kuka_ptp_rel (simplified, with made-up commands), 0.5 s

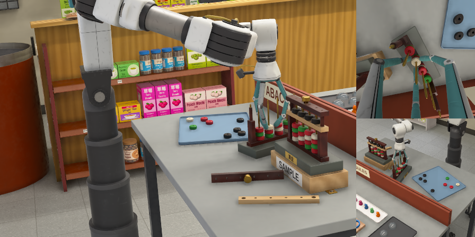R joints 67 42 -85 113 70 -87 22, 515 -136 934, 0 0 -100, 66 75 0, 30, tips 0 -21 199, 18 9 199, -19 12 199. Torso joints 484. Base. Camera -75 -1769 1468, 18 95 -28, 98 -20 -8

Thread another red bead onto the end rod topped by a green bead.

PTP_REL {A1 7.48, A2 0.27, A3 4.64, A4 3.85, A5 9.27, A6 -7.23, A7 2.60}
GRIP(42.9)
SET_thumb({thumb_x 0.0, thumb_y -3.7, thumb_z 1.0})
SET_index({index_x 3.7, index_y 2.5, index_z 0.2})
SET_middle({middle_x -2.2, middle_y 1.0, middle_z -0.1})
